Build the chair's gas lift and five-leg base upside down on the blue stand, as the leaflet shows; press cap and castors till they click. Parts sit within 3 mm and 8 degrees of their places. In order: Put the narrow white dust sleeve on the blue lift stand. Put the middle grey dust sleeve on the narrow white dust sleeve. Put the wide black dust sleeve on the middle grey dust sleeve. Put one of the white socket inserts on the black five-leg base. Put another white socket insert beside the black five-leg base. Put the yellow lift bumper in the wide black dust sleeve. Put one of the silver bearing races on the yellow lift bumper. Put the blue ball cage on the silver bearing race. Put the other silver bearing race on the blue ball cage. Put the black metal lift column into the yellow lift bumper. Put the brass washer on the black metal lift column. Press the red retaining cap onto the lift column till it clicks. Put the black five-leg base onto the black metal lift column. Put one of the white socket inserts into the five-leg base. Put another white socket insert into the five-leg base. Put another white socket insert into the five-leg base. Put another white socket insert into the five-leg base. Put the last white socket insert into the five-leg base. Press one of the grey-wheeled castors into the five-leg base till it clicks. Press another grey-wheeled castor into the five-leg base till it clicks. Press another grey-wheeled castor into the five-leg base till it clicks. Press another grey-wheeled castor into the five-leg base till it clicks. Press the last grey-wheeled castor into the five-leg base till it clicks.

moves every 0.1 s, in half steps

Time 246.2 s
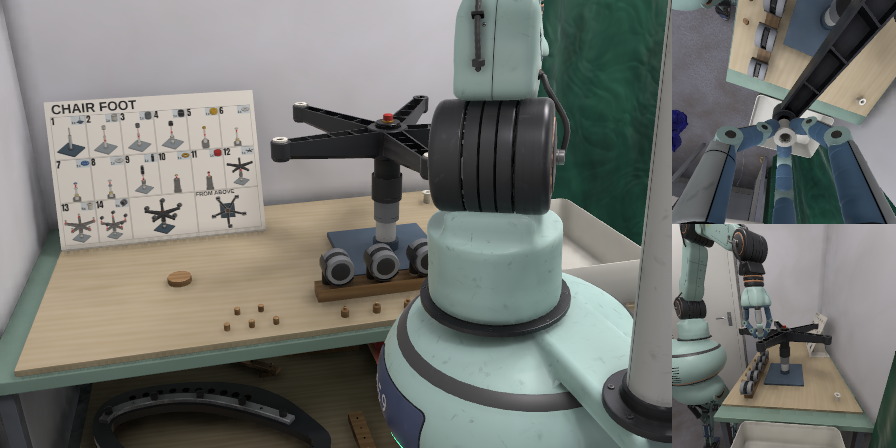C523 R577568534498600503495497600013t500486646i514508646m489507646e550470457

R500510500
R500512500
R500512500t500506497i491496495m506496497
R500510500
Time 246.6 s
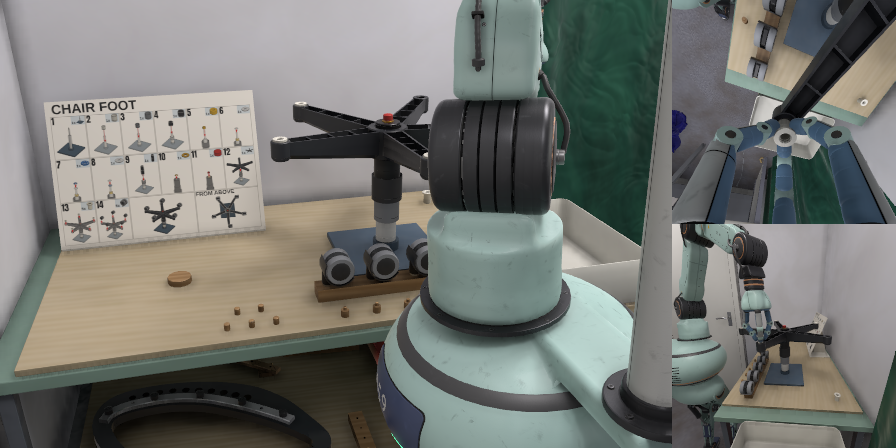C523 R577570534498600503495497600013t500486646i514508646m489507646e550470458

R500508500
hold
hold
hold
Rt500503499i496497498m504498499
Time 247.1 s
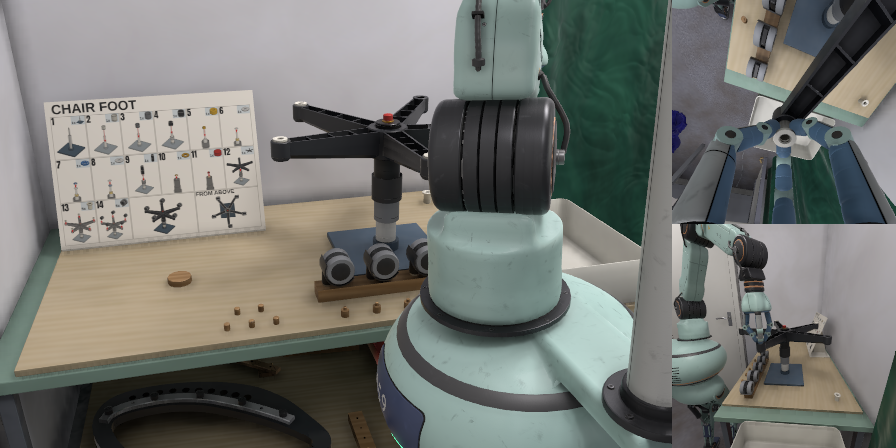C523 R577571534498600503495497600013t500486646i513508646m488507646e550471458

Rt500499500i499500500m501500500
Rt500498500i502501500m498501500
Rt500496500i504502500m496502500
Rt500492500i508504500m491505500
